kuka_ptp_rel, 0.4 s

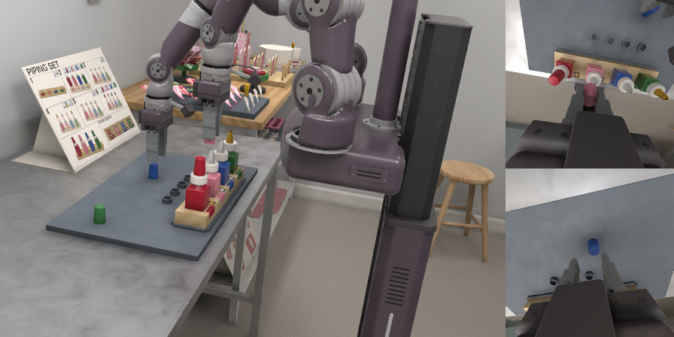R joints -17 45 21 80 1 34 16, 491 -60 88, -1 0 -100, -1 -100 0, 42. L joints -28 5 26 119 -1 30 29, 317 54 207, 0 1 -100, 0 -100 -1, 23. Torso joints 750. Base. Camera -22 1276 596, 18 -92 -35, -97 -22 10

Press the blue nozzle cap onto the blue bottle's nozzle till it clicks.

R: PTP_REL {A1 1.39, A2 1.71, A3 -0.31, A4 -1.66, A5 0.04, A6 0.24, A7 -1.43}
L: PTP_REL {A1 -1.68, A2 1.47, A3 0.76, A4 -0.80, A5 -0.03, A6 -1.43, A7 1.70}
L: GRIP(13.1)
